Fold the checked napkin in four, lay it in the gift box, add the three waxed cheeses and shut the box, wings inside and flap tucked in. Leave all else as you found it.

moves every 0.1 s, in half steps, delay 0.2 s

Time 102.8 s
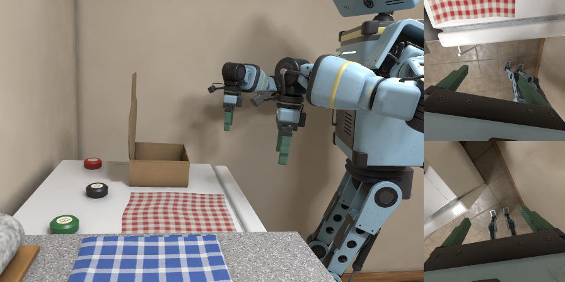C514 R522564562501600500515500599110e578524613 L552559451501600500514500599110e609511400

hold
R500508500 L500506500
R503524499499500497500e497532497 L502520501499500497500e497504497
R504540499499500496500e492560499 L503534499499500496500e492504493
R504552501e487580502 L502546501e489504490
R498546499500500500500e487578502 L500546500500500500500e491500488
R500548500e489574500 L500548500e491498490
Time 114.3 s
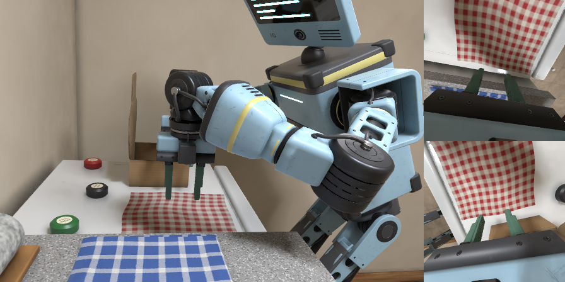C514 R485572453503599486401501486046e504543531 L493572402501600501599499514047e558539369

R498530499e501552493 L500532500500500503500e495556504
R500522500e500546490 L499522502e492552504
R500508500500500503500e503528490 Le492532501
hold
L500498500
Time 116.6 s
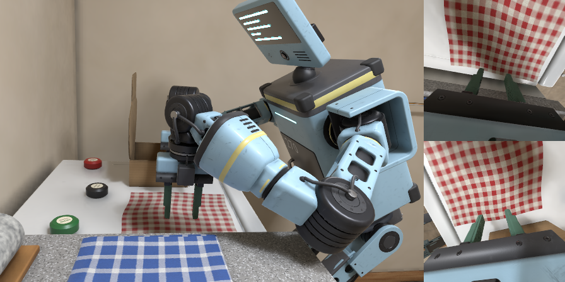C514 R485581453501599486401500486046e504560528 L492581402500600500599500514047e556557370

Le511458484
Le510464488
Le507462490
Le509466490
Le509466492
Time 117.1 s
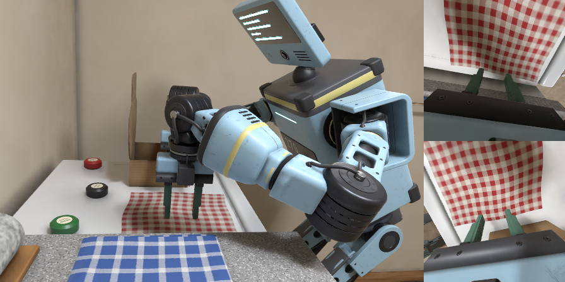C514 R485581453501599486401499486046e504560528 L492581402500600500599500514047e558548367

Le506462493
Le506468495
hold
hold
hold
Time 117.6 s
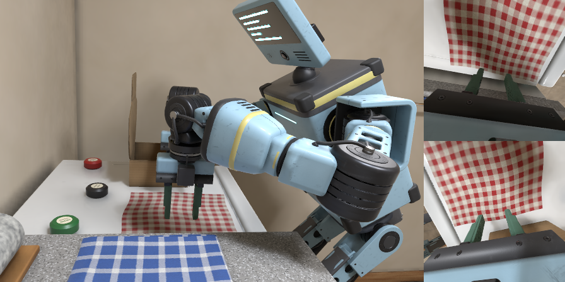C514 R485581453502599486401500486046e504560528 L493581402500600500599500514047e559539365

hold
hold
Re490488507
Re480470517 Le501494498
Re477458522
Re479452523
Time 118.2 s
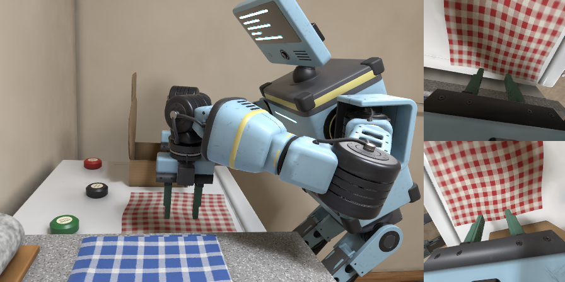C514 R485581453501599486401499486046e503559529 L492581402500600500599500514047e560538365

Re482452520
R500500500e484450518
Re487448517
Re490446514
R500500500e493450508
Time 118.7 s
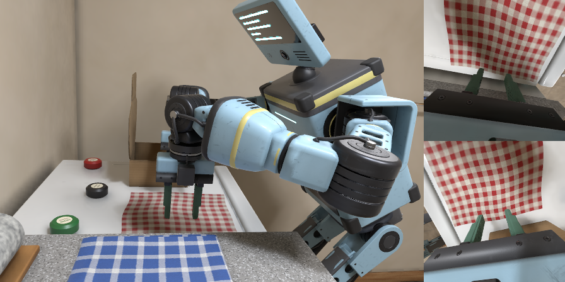C514 R485581453501599486401499486046e498546534 L492581402500600500599500514047e560537365

R499500502501500498500e497472503
Re499492502
hold
hold
hold
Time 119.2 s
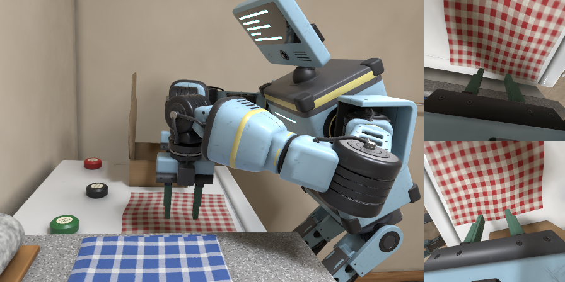C514 R485581453502599486401500486046e497536536 L492581402500600500599500514047e560537365

R500510500 L500510500
R500522500 L501522498
R502536501 L503538497
R502546501 L502550499
R502542501 L502548499
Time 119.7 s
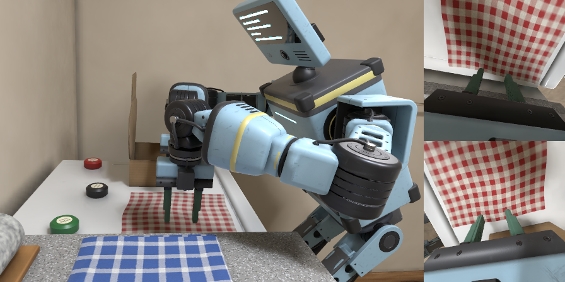C514 R485584454502599486401500486046e497538537 L493584402500600500599500514047e560538365

R499532502 L502536499
R500522500 L502526501
R500518500 L500518500
R500514500 L498510499
hold
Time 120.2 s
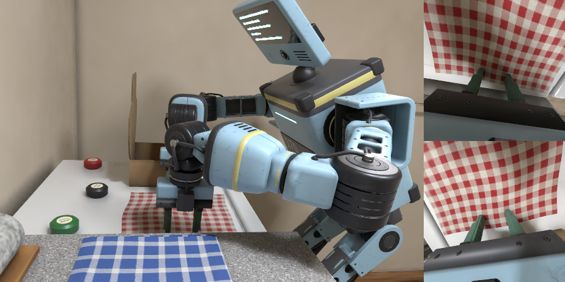C514 R486593454502599486401500486046e497543537 L493594401500600500599500514047e561542364

hold
R500510500500500500493 L500508500499502502492
R500508500500500500490 L498506499
L498506499
R498508499502500501495 L498506499500500500490
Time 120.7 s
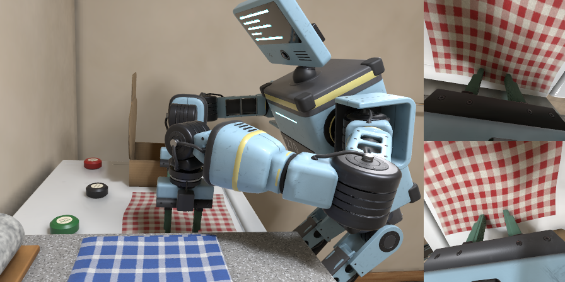C514 R486593454502599486401500486036e497543537 L493594402500600500599500513040e561542364

L498506499500500500490
R500506500500502500495 L498506499500500500497
hold
R498508499500500500496 L501506498500500500496
R498508499500500500500
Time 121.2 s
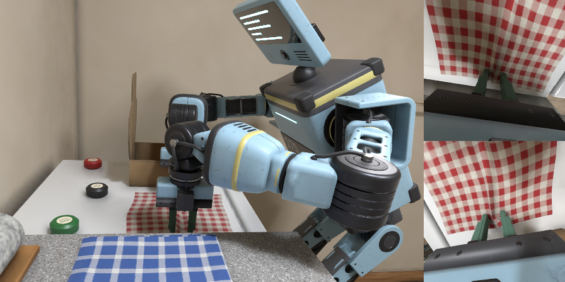C514 R486593454502599486401500487026e497543537 L493594402500600500599500513026e561542364

R498506499500502500495 L499506498500502500495
hold
R498508499500500500495 L500506500500500500495
hold
R499508502500500500496 L498506499500500500496
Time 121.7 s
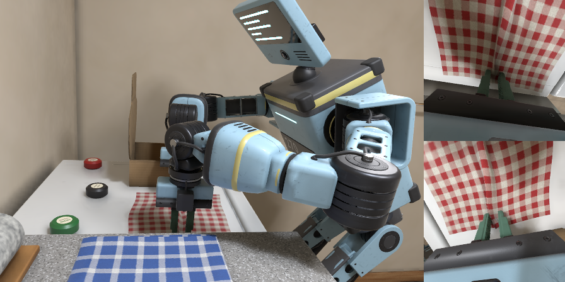C514 R486593454502599486401500488018e497543537 L493594401500600500599500512018e561542364

hold
R498508499502502501497 L501506498500500500497
hold
hold
hold
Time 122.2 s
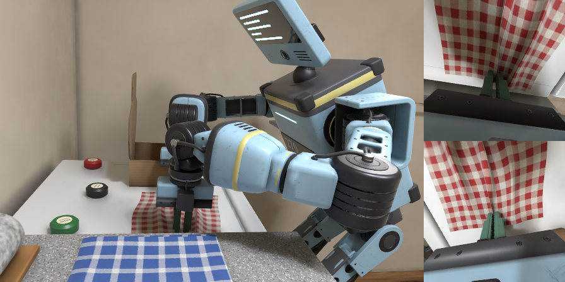C514 R486593454501599486401500488003e497543537 L493594402499600500599501512008e561542364

L501506498501502498500
hold
hold
L501506498500500500500
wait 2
R499508502501502498500
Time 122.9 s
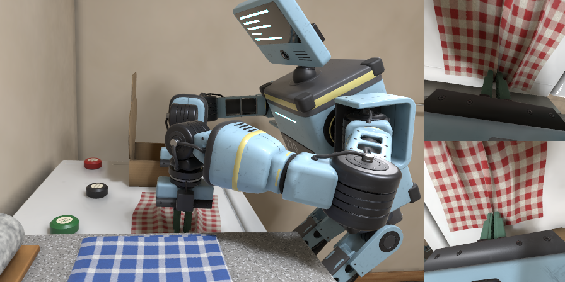C514 R486593454501599486401500488003e497543537 L493594402499600500599501511008e561542364

hold
hold
R499498502499500502500 L501496498500502500500
R499484502501500504500 L501482498499502502500
R498460499500500506495e498468501 L500460500498500506500
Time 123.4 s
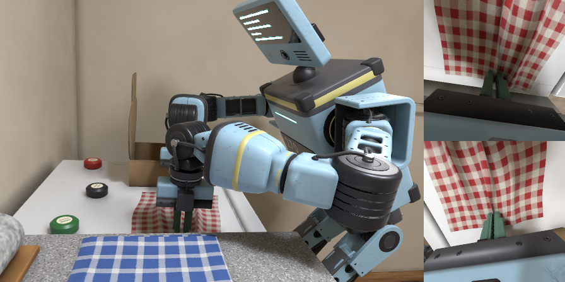C514 R486593454502599486401500489003e497544537 L493594402499600500599501511008e561542364

R499438498498500508500 L498438501498500508495
R490428499499500510500 L492428500499500510500
R482428499499500512500 L484426497498500514500e501470498
R470428495498500514500 L473428494497500516500e496470501
R464430496497500516500 L464428494497500516500e488476507
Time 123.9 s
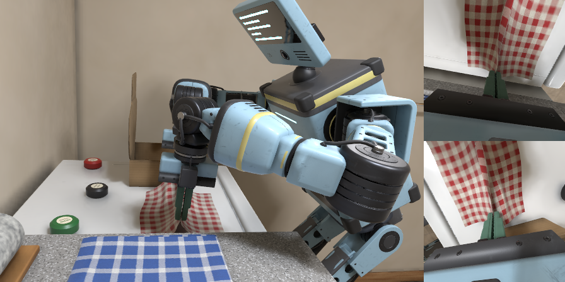C514 R485581454495599485401494489002e496536538 L492582401493600499599507510002e562539364

R462434493497500518500 L460434495497500516500e485476508
R462442493497500516500 L464444496498500514500
R472460496499500512500 L474460497499500510500
R482472497500500508500 L482470497500500508500
R492490498
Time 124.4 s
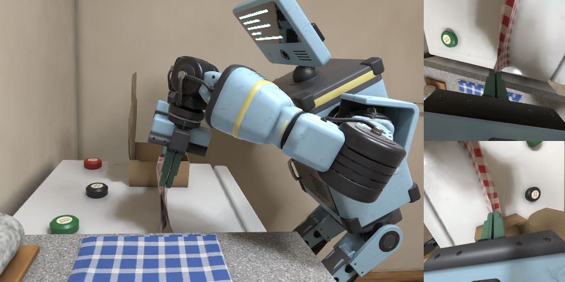C514 R475561452481597483403479489002e497525536 L483562400478598497597522510002e559532365

R498498499 L498496499499500502500
hold
L500500500
hold
R500500500
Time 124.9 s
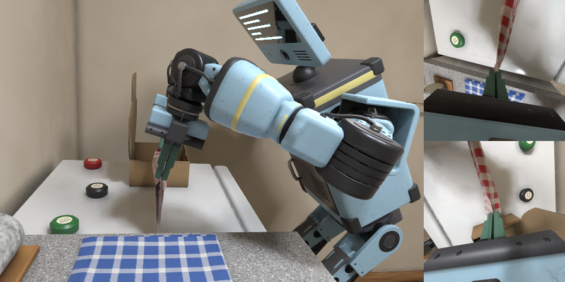C514 R473559452478596483403476489002e498522535 L481560400476597497596524510002e558530365

hold
R506502502 L506504502
R518508503 L516508503
R534518506 L532516505
R552530509 L552530507
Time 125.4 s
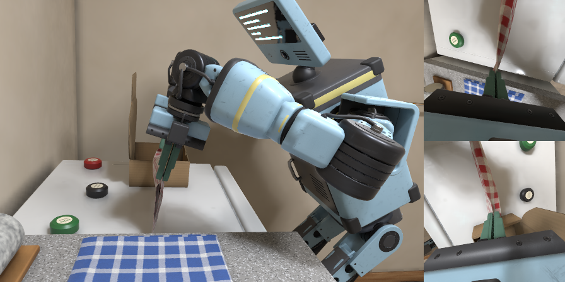C514 R474559452478596483403476489002e498522536 L482560400476597497596524510002e559531365

R564538510499500496500e492516514 L566540509501500496500
R570544510500500494500e494518513 L568546510500500494500e550514479
R568548510502500492500 L566550511500500492500e546506484
R564552508503500488500 L562552510503500490500
R560560509502500486500 L562560510502500486500
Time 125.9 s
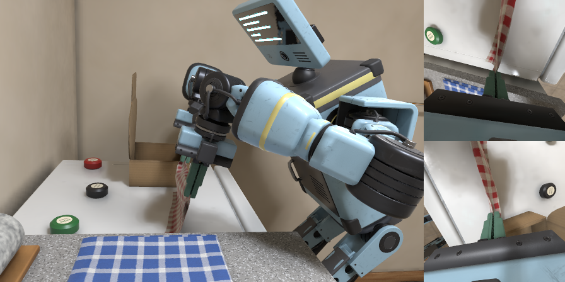C514 R488568454480596483403478489002e496527540 L496569402478597497597523510002e569534360

R558560509502500486500 L558560509503500484500
R554556509502500486500 L554556507503500484500
R550552508502500486500 L550552506502500486500
R542542506501500488500 L540544505501500490500
R532532505501500490500 L530534505502500492500
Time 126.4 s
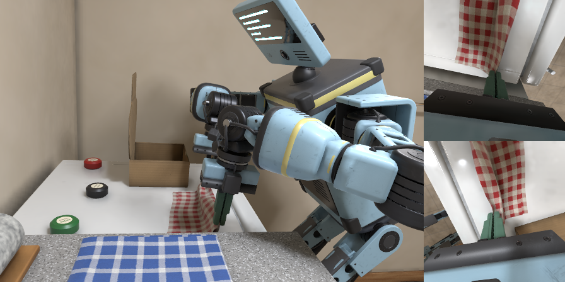C514 R506584457492599485401491489002e496537540 L514585404491600498599509511002e579538358

R520522504502498494523 L520522504502500494523
R508510502
L502502501
hold
hold
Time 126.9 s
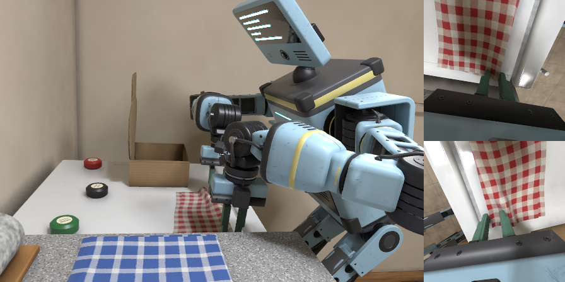C514 R512591458498599486401496488025e496542540 L520592405496600499599504511025e582539357

hold
R500486500 L500486500
R500470500 L499470502500498500533
R496448505e496466505 L496456507500496500500
R492432514501504498500 L492450512501492498500
R481428530502514494500 L491464516501480498500
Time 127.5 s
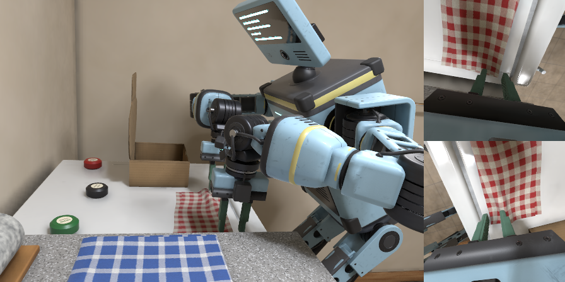C514 R512586458498599486401497488025e496541540 L519587405496600499599504512041e582539357

R472432546503524488500 L491484516500470500500
R466434561504530487500 L492494514502464501500
R459434567504532487500 L492496514502462499500e479494506
R458434571504532487500 L491498518501464498500e478496504
R456434571504532485500e497470562 L488500519500464500500e472498509
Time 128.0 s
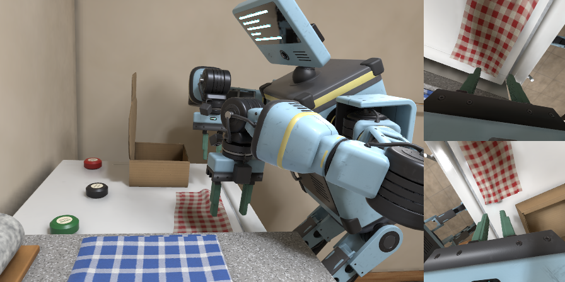C514 R505567470504599488400505508025e494532549 L517581409496600499593504536058e576537358

R456434571504532485500e501454561 L488502519500464500500
R459434569504532487500 L488500519502464501500
R459438569506532487500e512444560 L490500520502464499500
R455440568506532485500e517438557 L490500520502464499500
R454444566504534485500e516454551 L490500520500464500500
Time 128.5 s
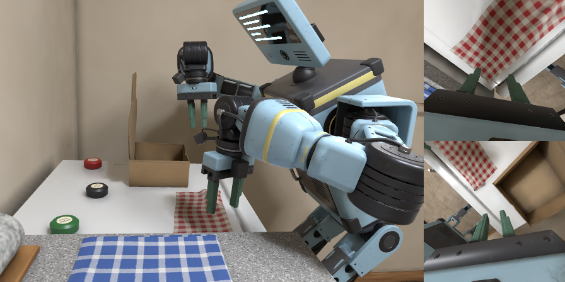C514 R494549489514598488409517538025e493523566 L514581415497600499575503566058e570537360

R456454564504532487500e516462544 L488500519500464500500
R455460562504532487500e516466538 L488500519502464501500
R452464559504532487500 L488502519502462501500
R453472555500532487500 L489502522501464498500
R451478552497534489500 L487500521501464498500
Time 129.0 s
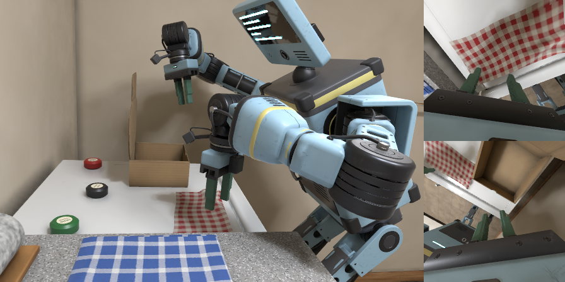C514 R483536505522597486426526562025e498510580 L511581420498600499551502586058e563537363

R450484550495534490500 L487500521502464501500
R451490548495534490500 L488500519502464501500
R450496544495532490500 L490500520500464500500
R448502543495532488500 L490500520500464500500e480494511
R445506544495534488500 L488500519502466499500
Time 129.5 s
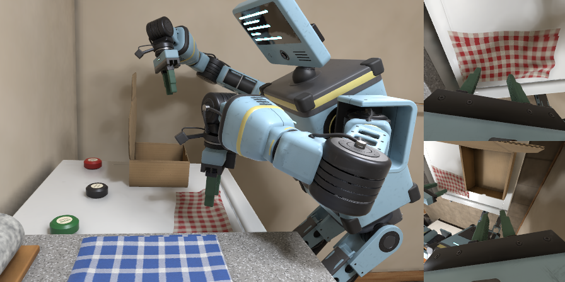C514 R468530521527593474455536582025e500510588 L508581426499600499515501599058e557538366

R446508543495534490500 L491500516502470499500
R446510541496534491500 L494502513500478500500
R448508541496532491500 L496500507500486500500
R451508540495530490500
R454508535494528492500
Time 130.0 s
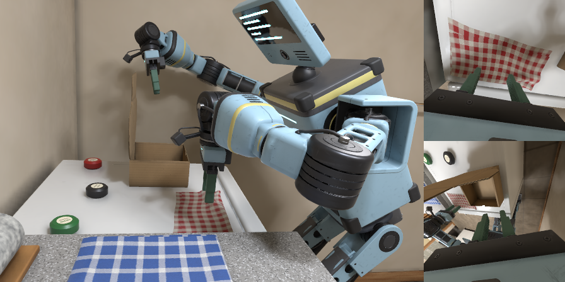C514 R455532532527588462484543589025e500513591 L506581430500600500489500599058e552537369

R465506525497522495500
R479502515499514496500
R492500506
R498500501
hold
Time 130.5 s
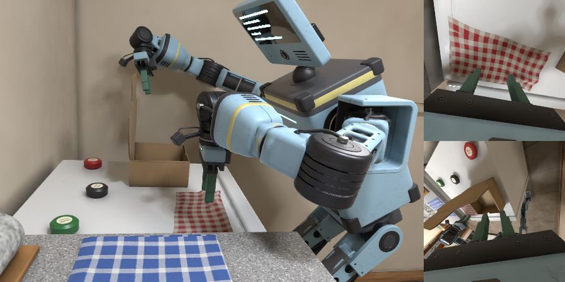C514 R444533540524585453508547588025e499515590 L506581431500600500486500599058e552537369

hold
L498510501
L495522503500502500500
L494540505500504500500
L492550506499506502500
L493546504500506500500
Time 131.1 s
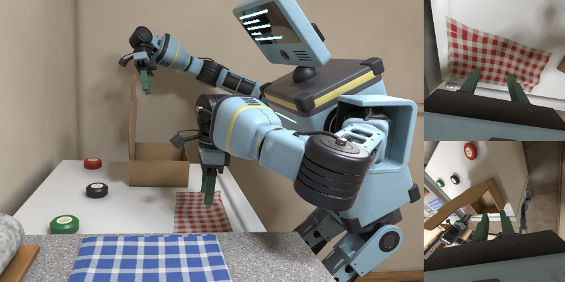C514 R444533541524585453508547588025e499515590 L505583431500600500487500599058e551538370

L495536503
L498524501
L500518500
L500512500
hold
